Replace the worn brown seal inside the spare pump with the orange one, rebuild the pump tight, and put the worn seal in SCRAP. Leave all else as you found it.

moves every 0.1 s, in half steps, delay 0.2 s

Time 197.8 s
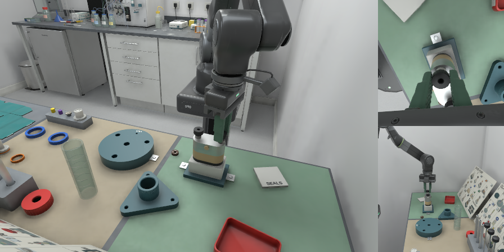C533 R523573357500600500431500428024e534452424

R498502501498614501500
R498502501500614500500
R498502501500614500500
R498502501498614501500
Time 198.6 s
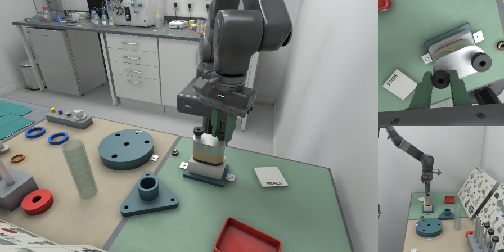C533 R524574357500600500436500577024e534452424

R497500503501614502500
R497498503501612502500
R497498503500612500500
R497496503500614500500
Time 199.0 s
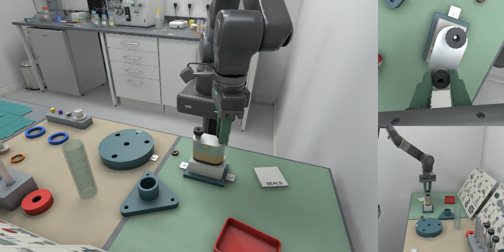C533 R524574356500600500514500599024e534452424

R497496503501614502500
R497496503501614502500
R498494504500606500500
R498494504500566500500
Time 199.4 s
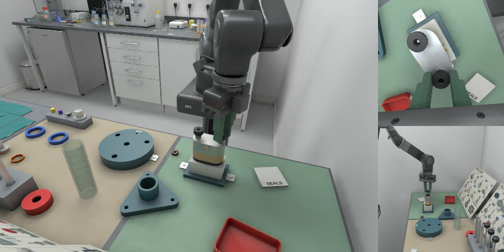C533 R524574356500600500583500556024e534452423

R498494504500524500500
R498494504500506500500
hold
hold
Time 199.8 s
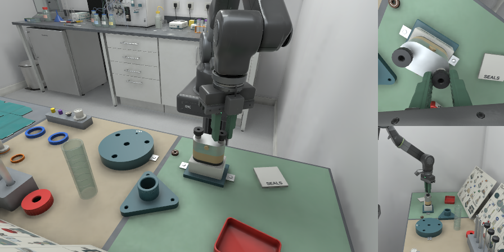C533 R524574356500600500596500529024e534452424

R498494504500500500510
R498494504500500500508
hold
hold
R498498501500492500500
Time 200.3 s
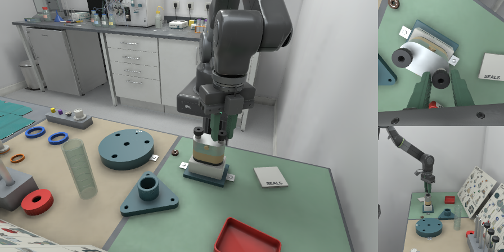C533 R523573357500600500596500529032e534452424

R500500500500456500500
R500500503500418500500
R500498503500398500500
R500498503500396500500
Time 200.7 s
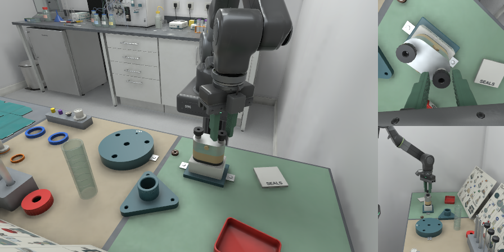C533 R523573356500600500582500557032e534452424

R500498503500396500500
R500500503500394500500
R498500501500394500500
R498500501500396500500
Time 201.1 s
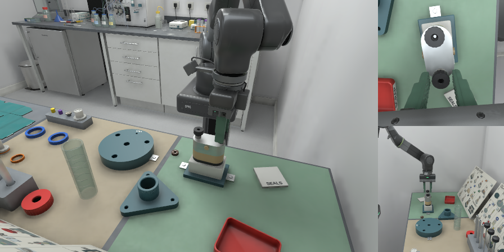C533 R523573357500600500518500598032e534452424

R501498502500396500500
R501498502500396500500
R500498503500396500500
R500498503502394499500
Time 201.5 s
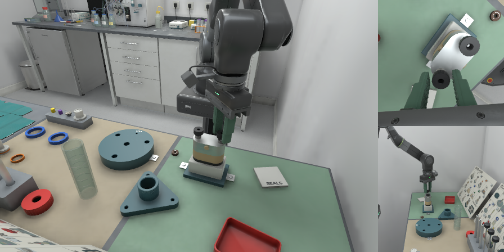C533 R524573356499600500444500583032e534452424

R500498503502394499500
R498500501500396500500
R498500501500396500500
R500500503500396500500
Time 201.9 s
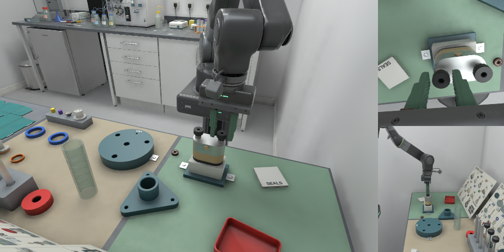C533 R523573356500600500402500518032e534452424

R500498503500396500500
R500498503500396500500
R500498503500394500500
R500500503500394500500
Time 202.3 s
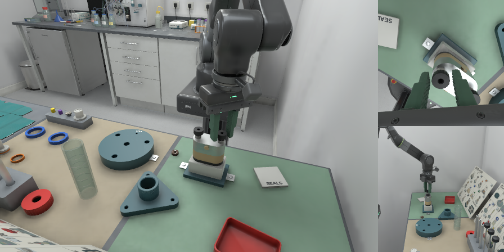C533 R523573356500600500417500444032e534452424

R500500503500396500500
R500498500500396500500
R500498500500396500500
R500500503500396500500
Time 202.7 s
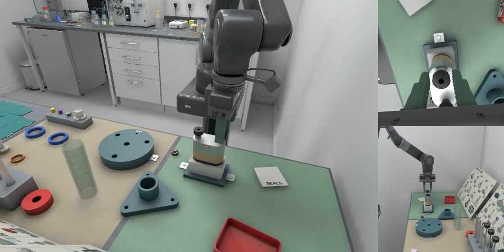C533 R523573356500600500481500402032e534452424

R500500503502394499500
R500498503502394499500
R500498503499396498500
R500500503499396498500
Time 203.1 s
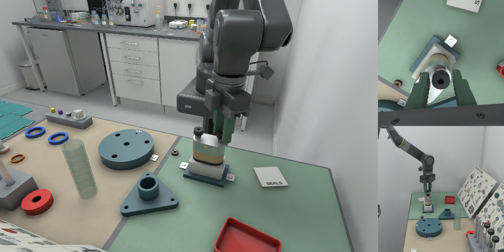C533 R523573356500600501556500417032e534452423

R500500503500396500500
R498498501500402500500
R500498503500438500500
hold
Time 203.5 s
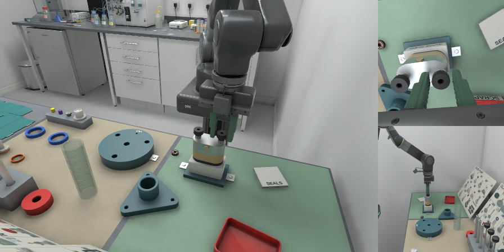C533 R523574356500600501598500478032e534452423

hold
R498498501500500500468
hold
hold
hold
